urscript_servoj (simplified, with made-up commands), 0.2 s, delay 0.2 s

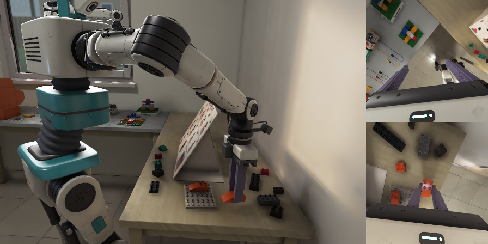R joints 80 103 -108 102 -95 62 -143, 266 -572 63, 1 -1 -100, -59 -80 0, 30. L joints -27 132 36 94 127 -89 27, 436 339 397, 0 0 -100, 0 -100 0, 128. Torso joints 385. Base. Camera -270 -864 445, 69 67 -27, 70 -72 3
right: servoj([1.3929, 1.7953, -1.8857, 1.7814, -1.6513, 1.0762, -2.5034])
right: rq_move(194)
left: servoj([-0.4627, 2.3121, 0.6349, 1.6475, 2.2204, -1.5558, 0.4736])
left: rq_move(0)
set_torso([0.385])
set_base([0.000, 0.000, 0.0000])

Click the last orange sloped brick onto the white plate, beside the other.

right: servoj([1.3924, 1.8355, -1.9890, 2.0785, -1.8420, 1.0319, -2.0868])
right: rq_move(255)
left: servoj([-0.4660, 2.3102, 0.6330, 1.6530, 2.2172, -1.5497, 0.4758])
set_torso([0.387])
